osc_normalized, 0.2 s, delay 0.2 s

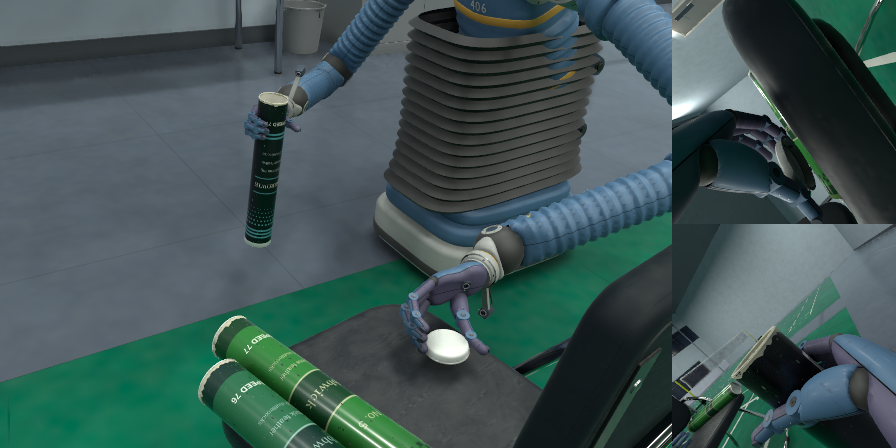R 691 -10 499, 17 98 1, 98 -17 4, 59, tips 10 7 146, 22 84 141, 7 80 142, -10 85 138. L 792 726 447, 53 84 -14, -85 53 -8, 75, tips 16 -2 143, 27 -89 144, 6 -95 142, -10 -95 138. Camera 1385 1251 1080, -49 -71 -50, -84 53 7

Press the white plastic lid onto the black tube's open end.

[0.000, 0.000, 0.000, 0.000, 0.000, 0.000, 0.23, 0.000, 0.000, 0.000, 0.000, 0.000, 0.000, 0.000, 0.000, 0.000, 0.000, 0.000, 0.000, -0.003, 0.000, 0.060, 0.000, 0.000, 0.000, -0.03, 0.000, 0.000, 0.000, 0.000, 0.000, 0.000, 0.000, 0.000, 0.000, 0.000, 0.000, 0.000]
